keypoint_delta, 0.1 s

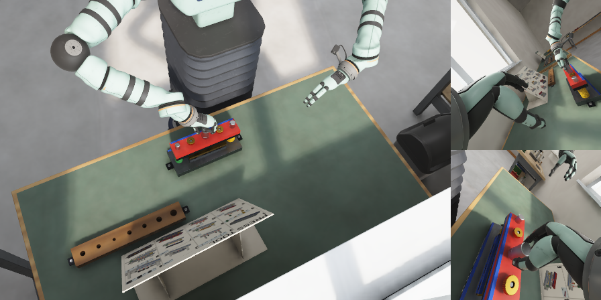R -19 1081 606, -1 100 0, 100 1 2, 19, tips 12 17 105, 13 61 105, 5 36 61. L 315 975 674, -47 85 -23, 55 49 68, 69, tips 13 2 105, 20 -80 105, 5 -81 105. Base. Camera 1229, 4 89 45, 100 -4 0

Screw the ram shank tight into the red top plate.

R501500500507500488493499513t500500500m500500500 L500500500498498498503502504t500501500i500499500m500500500 B500500500
